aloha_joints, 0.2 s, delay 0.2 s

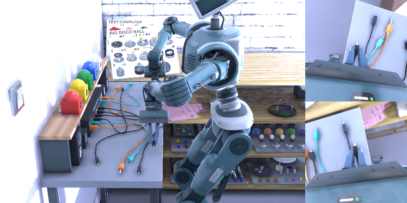R joints 97 66 -121 138 -115 100 -15, 287 -344 49, -1 -50 -86, -100 2 0, 12. L joints 94 61 -118 138 67 -102 169, 290 319 52, 1 50 -87, 100 -1 0, 12. Torso joints 399. Base. Camera 270 1647 780, 2 -92 -39, -100 -1 -1
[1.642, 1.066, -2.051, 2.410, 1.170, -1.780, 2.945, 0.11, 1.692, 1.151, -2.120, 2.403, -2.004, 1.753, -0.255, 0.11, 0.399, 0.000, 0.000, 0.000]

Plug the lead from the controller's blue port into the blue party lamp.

[1.801, 0.828, -1.924, 2.416, 1.376, -1.837, 2.835, 0.00, 1.809, 0.969, -2.006, 2.296, -1.851, 1.782, -0.442, 0.00, 0.399, 0.000, 0.000, 0.000]
